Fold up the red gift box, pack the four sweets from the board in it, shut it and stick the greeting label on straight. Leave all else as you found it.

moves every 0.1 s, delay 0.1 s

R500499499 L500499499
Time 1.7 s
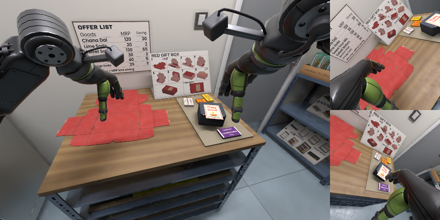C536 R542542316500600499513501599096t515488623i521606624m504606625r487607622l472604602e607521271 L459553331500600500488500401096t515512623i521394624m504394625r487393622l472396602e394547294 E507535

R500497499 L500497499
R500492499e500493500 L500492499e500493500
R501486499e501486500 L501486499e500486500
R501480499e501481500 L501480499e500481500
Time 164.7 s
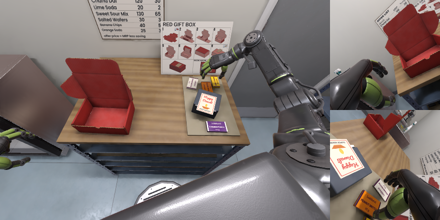C554 R563610383498598517400497502077t515501625i521592626m504593626r487594621l472594607e600575306 L390599284496591542507542410057t515489625i523417626m506417625r490460566l479461559e389571166 E480554

R500504500i500499500l500501500
R502519501t500505500i500497500m500499500
R503533502t500499500i500501500m500500499
R502537502t500504500i500498500m500498500
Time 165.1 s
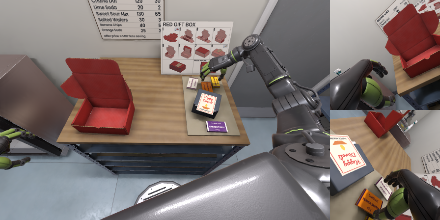C554 R563616384498599517400498502075t515503625i521591626m504593625r487594621l472594607e599576306 L390599285496591542507542410057t515489625i523417626m506417625r490460566l479461559e389571166 E480554

R501534500t500498500i500501500m499500500
R500531499m500500501
R500527499m500501500
R500520498
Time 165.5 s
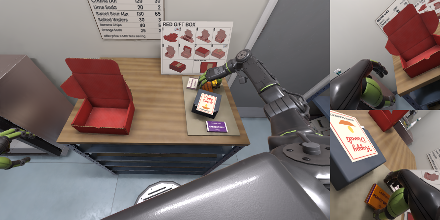C554 R564631385498599517400497502076t515501625i521592626m504593626r487594621l472594607e596581306 L390599284496591542507542410057t515489625i523417626m506417625r490460566l479461559e389571166 E480554

R500512499
R500505499
hold
Rt500501500
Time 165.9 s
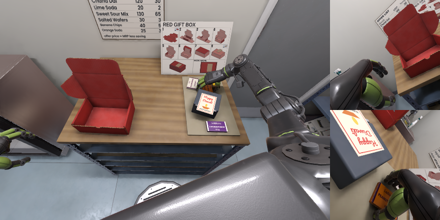C554 R564636385498598518400498503078t515500625i521593626m504593625r487594621l472594607e594583306 L390599285496591542507542410057t515489625i523417626m506417625r490460566l479461559e389571167 E480554

hold
Rt501502500
R501501499
R501499499
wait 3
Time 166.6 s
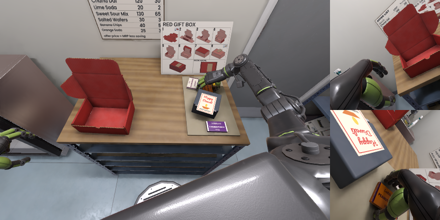C554 R564635384499598517400498503077t515501624i521593626m504593625r487594621l472594607e594583306 L390599284496591542507542410057t515489625i523417626m506417625r490460566l479461559e389571166 E480554

Rt500499500i500494500m500491500
R500499499i501490501m500492501
Rt501500500i503495501m498496502
Rt501503500i503490500m499490499
Rt503516500i499498499
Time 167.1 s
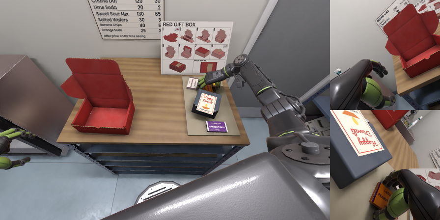C554 R564635384498598517400498502071t515500624i522586626m503586626r487594621l472594607e594583306 L390599285496591542507542410057t515489625i523417626m506417625r490460566l479461559e389571166 E480554

Rt502519501i498501499m501490498
Rt501509501i498498500m501491498
Rt501506500i500494501m501491498
Rt502519500i502493501
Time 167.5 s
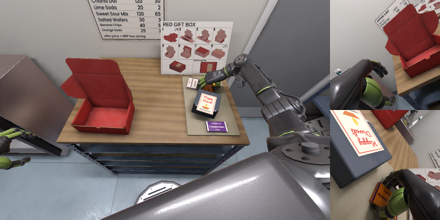C554 R564635385498598517400498503056t516509625i522584626m503578625r487594621l472594607e594583306 L390599285496591542507542410057t515489625i523417626m506417625r490460566l479461559e389571167 E480554

Rt501518500i502490499
Ri501490499
Ri501490499
R500497499i501490499
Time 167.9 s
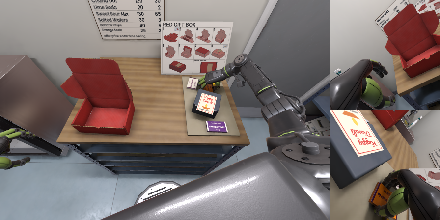C554 R564635385498598517400498503053t517509626i524578626m504577625r487594621l472594607e594583306 L390599285496591542507542410057t515489625i523417626m506417625r490460566l479461559e389571167 E480554

R500477499
R500455500
R500444499
R496446495e511481501
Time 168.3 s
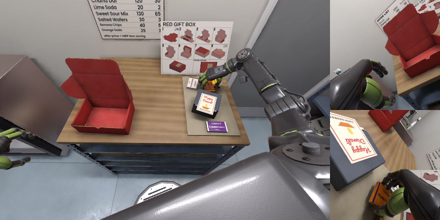C554 R564626384498598517400498502051t517510626i526577626m504575624r487594621l472594607e596580306 L390599284496591542507542410057t515489625i523417626m506417625r490460566l479461559e389571166 E480554

R485463485e513489494
R473482475e514499488
R464494468
R460497464500501500500
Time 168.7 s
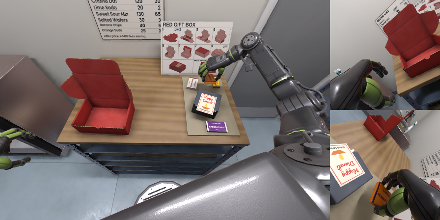C554 R557610379498598517400498503051t517510626i526577626m504575624r487594621l472594607e602576303 L390599284496591542507542410057t515489625i523417626m506417625r490460566l479461559e389571166 E480554

R459498463
R459499463
R460499464
R459499464
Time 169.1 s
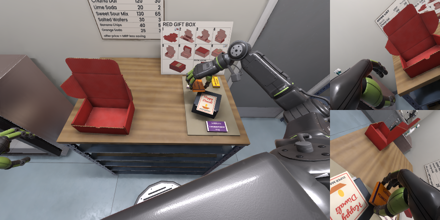C554 R539609363499598518400498503051t517510626i526577626m504575624r487594621l472594607e606578298 L390599285496591542507542410057t515489625i523417626m506417625r490460566l479461559e389571167 E480554

R459499464
R459498464
R459498464
R459499464
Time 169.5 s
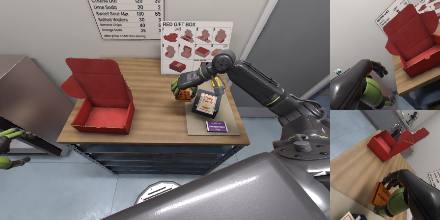C554 R521609347499598517400498503051t517510626i526577626m504575624r487594621l472594607e603581299 L390599285496591542507542410057t515489625i523417626m506417625r490460566l479461559e389571166 E480554

R459499465500501501500
R459499468
R456499472
R454499477
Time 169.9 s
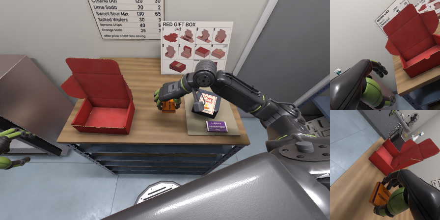C554 R502609332498598518400498504051t517510626i526577626m504575624r487594621l472594607e593589303 L390599285496591542507542410057t515489625i523417626m506417625r490460566l479461559e389571167 E480554

R451498483
R449498488
R448499492
R448499496500501500500
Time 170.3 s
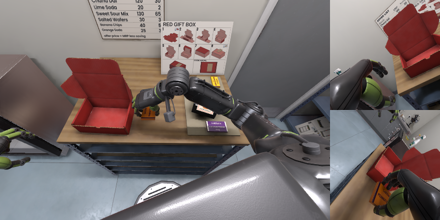C554 R480609324498598517400498504051t517510626i526577626m504575624r487594621l472594607e572595310 L390599285496591542507542410057t515489625i523417626m506417625r490460566l479461559e389571167 E480554

R447498499
R447498501
R448499503
R449499504
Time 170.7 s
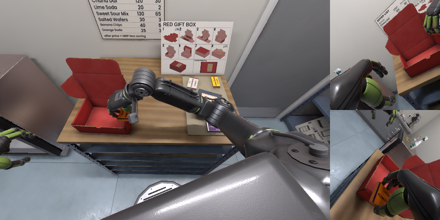C554 R456609324499599517400498505051t517510626i526577626m504575624r487594621l472594607e548595314 L390599285496591542507542410057t515489625i523417626m506417625r490460566l479461559e390571166 E480554

R449498506
R449499506
R451502506e460477499
R457508506e469471504
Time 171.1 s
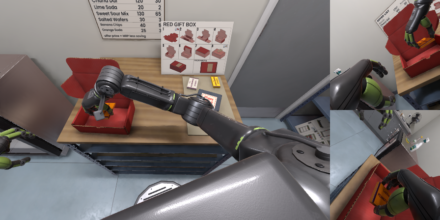C554 R433609326500599517400499505051t517510626i526577626m504575624r487594621l472594607e527589313 L390599284496591542507542410057t515489625i523417626m506417625r490460566l479461559e390571166 E480554

R471521505e483477505
R485536503e493488504
R495546502e499496502
R501548502e500499501
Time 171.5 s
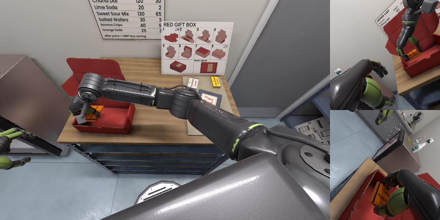C554 R418619328500598517400499505051t517510626i526577626m504575624r487594621l472594607e518580314 L390599285496591542507542410057t515489625i523417626m506417625r490460566l479461559e390571167 E480554

R503537502e500498501
R503522501e499497501
R502509500e499498500
hold
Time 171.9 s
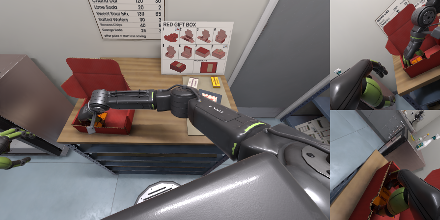C554 R418636328499598517400498505051t517510626i526577627m504575624r487594621l472594607e517579315 L390599284496591542507542410057t515489625i523417626m506417625r490460566l479461559e390571166 E480554

hold
R502500500500501500500t500513499i499493499m500496499
Rt500504500i500498500m500498500
Rt500499500i500501500m500501500r500501500l500501500
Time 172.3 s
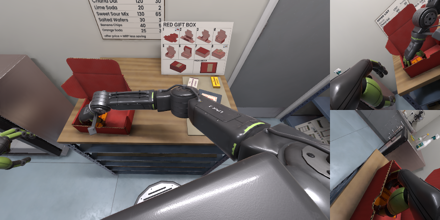C554 R418636329498598518400497506052t517509626i526577626m504575624r487594621l472594607e517579315 L390599285496591542507542410057t515489625i523417626m506417625r490460566l479461559e390571167 E480554

Rt500497501i500503500m500503501r500504500l500503499
Rt500495501i500505500m500506501r500506500l500505498
Rt499482497i499524498m500526501r500515498l500513493
Rt499475492i497529496m500533498r500519494l500517489
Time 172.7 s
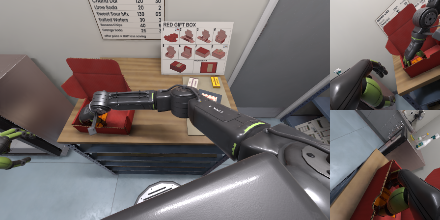C554 R418637329499598518400498506059t516505627i526581627m504578625r487597621l472597606e518579315 L390599285496591542507542410057t515489625i523417626m506417625r490460566l479461559e390571167 E480554

Rt498477491i496523495m500525498r500520492l500511493
Rt499490496i497509497m500511498r500515492l500502499
Rt500501500i498502498r501511494
R501498499i499500500l500497502
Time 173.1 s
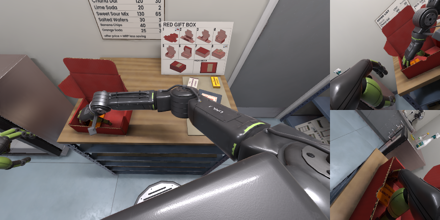C554 R418637329499598517400498506096t515480619i523610622m504610624r487619614l472611598e518579315 L390599284496591542507542410057t515489625i523417626m506417625r490460566l479461559e390571166 E480554

Ri499500500r500501500
Rr500498501
Rr500497502
R501497499r500493504
R502487499r500491505
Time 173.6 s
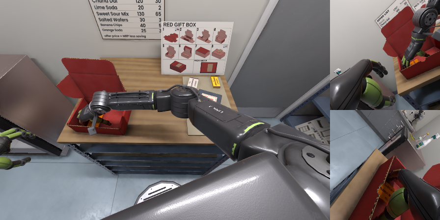C554 R418637329499598518400498506096t515484620i521610622m504611623r488622613l472608600e518579315 L390599284496591542507542410057t515489625i523417626m506417625r490460566l479461559e390571166 E480554

R502474500r499491506
R501460500e500475511
R502452499t500499500r500497502e500465514
R509455498e506471513
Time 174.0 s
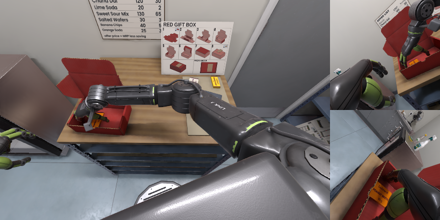C554 R418626329498598518400497506096t515484621i521610622m504611623r487612619l472608600e518573318 L390599284496591542507542410057t515489625i523417626m506417625r490460566l479461559e390571166 E480554

R518463497e515481512
R532475496500501500500
R543488494499502500500
R550496493499502500500
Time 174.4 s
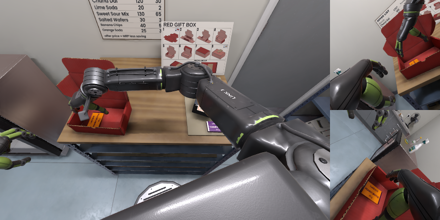C554 R426610328499598518400497507096t515484621i521610622m504611623r488611620l472608600e527564324 L390599285496591542507542410057t515489625i523417626m506417625r490460566l479461559e390571167 E480554

R553499493500502499500
R553500493500502499500
R553500494
R553500496500502500500
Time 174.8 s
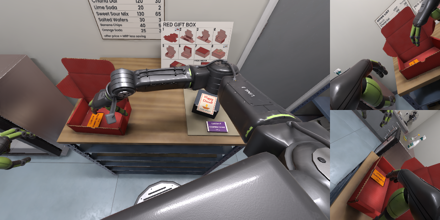C554 R448609324499598518401497510096t515484621i521610622m504611623r488611620l472608600e547565328 L390599284496591542507542410057t515489625i523417626m506417625r490460566l479461559e390571166 E480554

R553500498
R554501499499502499500
R554501502499502499500
R552500506
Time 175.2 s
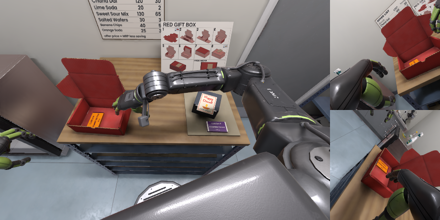C554 R471609323499598518401497513096t515484621i521610622m504611623r488611620l472608600e570565326 L390599284496591542507542410057t515489625i523417626m506417625r490460566l479461559e390571166 E480554

R550500510500502499500
R546500516
R542500523499502500500
R538500531499502500500
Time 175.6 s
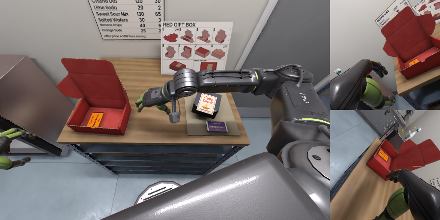C554 R492609328500598518401498515096t515484621i521610622m504611623r488611620l472608600e591562317 L390599285496591542507542410057t515489625i523417626m506417625r490460566l479461559e389571166 E480554

R534500536500502500500
R531500541500502500500
R529500543500502500500
R528500544500502499500
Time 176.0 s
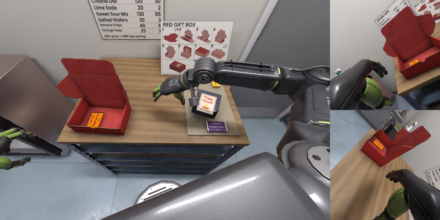C554 R507610344501599517402497518096t515484621i521610622m504611623r488611620l472608600e602558310 L390599285496591542507542410057t515489625i523417626m506417625r490460566l479461559e389571167 E480554

R529500544500502499500
R529499544501502500500
R529499543501502500500e497498503
R528500543500502500500e494497506
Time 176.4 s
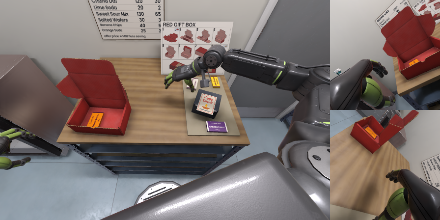C554 R520610364501599517402498521096t515484621i521610622m504611623r488611620l472608600e604558309 L390599285496591542507542410057t515489625i523417626m506417625r490460566l479461559e389571166 E480554

R528500543500502500500
R528500543
R528499543501502500500
R529500543
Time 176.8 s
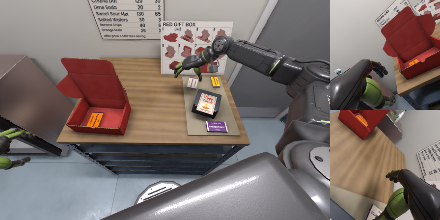C554 R533610383502599516403498524096t515484621i521610622m504611623r488611620l472608600e600558312 L390599285496591542507542410057t515489625i523417626m506417625r490460566l479461559e389571166 E480554

R527500540501502499500
R516499524
R506498507
hold
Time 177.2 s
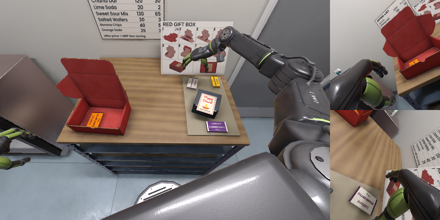C554 R543611399502599517403498526096t515484621i521610622m504611623r488611620l472608600e591559318 L390599284496591542507542410057t515489625i523417626m506417625r490460566l479461559e389571166 E480554

hold
hold
hold
R500504500500501500500t500511504i500489503m500487502r500487502l500491506
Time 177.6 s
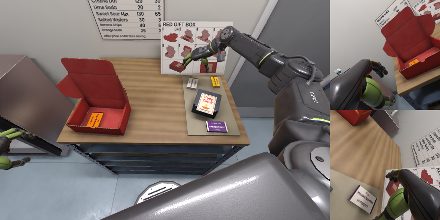C554 R543610399503598517404498526096t515484621i521610622m504611623r488611620l472608600e591559318 L390599284496591542507542410057t515489625i523417626m506417625r490460566l479461559e389571166 E480554

R499509500i500488503
R499511499500502500500i500491502l500491505
R500512499t500506501i500492501m500494500r500494500l500496502
R500521499i500493500m500495500r500495500l500496502
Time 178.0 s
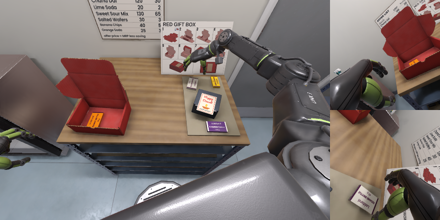C554 R543614399503598517404498528090t515493624i521598625m504598625r488599622l472598606e591560318 L390599284496591542507542410057t515489625i523417626m506417625r490460566l479461559e389571166 E480554

R500529499t500504500m500495500r500495500
R500536499t500504500i500498500m500496500r500497500l500498501
R500537500t500504500e489515501
R500529499t499500500i500499500m500499500e491511501
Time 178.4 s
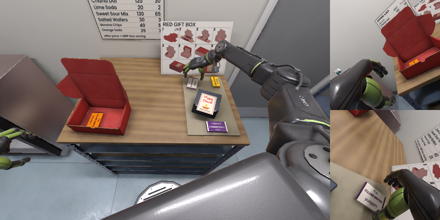C554 R543626400503598517404498529078t516499625i521591625m504592625r488593621l472594608e588566318 L390599284496591542507542410057t515489625i523417626m506417625r490460566l479461559e389571166 E480554

R500518499500501500500t500504500i500497500m500498500e493508502
R500508499t500502500i500500501m501500500
Rt500504500i500499500m500499500
R501500499t500501500i500501500m500501500
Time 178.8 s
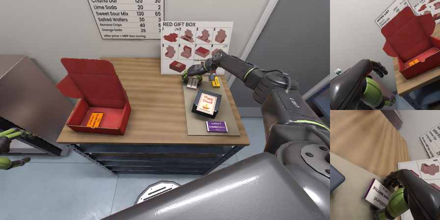C554 R543636400503599517404498529074t515501625i521590626m504591625r488592621l472593608e585570318 L390599284496591542507542410057t515489625i523417626m506417625r490460566l479461559e389571166 E480554

hold
Rt500501500
R500499499i500501500
R501498499
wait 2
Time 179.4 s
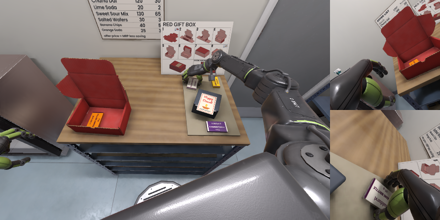C554 R543636400504599517404499529074t515502624i521591626m504591625r488592621l472593608e585570318 L390599284496591542507542410057t515489625i523417626m506417625r490460566l479461559e389571166 E480554

R500498499
Rt500499500
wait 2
R500498499
hold
R501498499
hold
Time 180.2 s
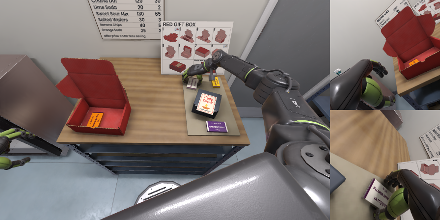C554 R543635399503599517404498529074t515502625i521591626m504591625r488592621l472593608e585570318 L390599284496591542507542410057t515489625i523417626m506417625r490460566l479461559e389571166 E480554

hold
hold
Rt502514500i500490500m500492500
Rt502519501i502492501m499495502
Rt502519500i503490500m499490499
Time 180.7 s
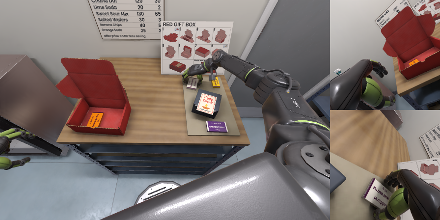C554 R543635399503599517404498529069t515505625i521589626m504590625r488592621l472593608e586570318 L390599284496591542507542410057t515489625i523417626m506417625r490460566l479461559e389571166 E480554

Rt501504500i500497500m500490499
Rt502517499i498490499
Rm500490498
R500499499t501519499i499493500m500490498
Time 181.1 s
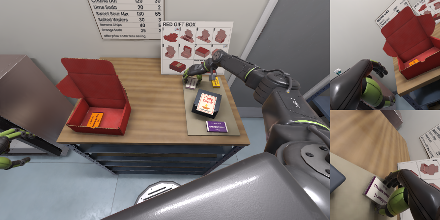C554 R543635399503599517404498529053t517514626i522583626m503582625r488592621l472593608e586570318 L390599284496591542507542410057t515489625i523417626m506417625r490460566l479461559e389571166 E480554

Ri500493500
Rt500518498m501491498
hold
hold
R500477499
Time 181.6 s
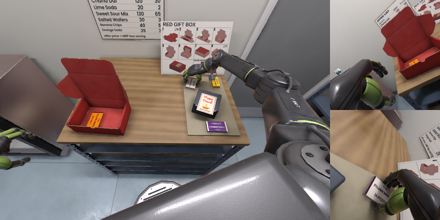C554 R543635400504599517404498529053t517515626i522583626m503582625r488592621l472593608e586569318 L390599284496591542507542410057t515489625i523417626m506417625r490460566l479461559e389571166 E480554

R500454499
R501444499
R499449496
R491463485500499500500e514483495
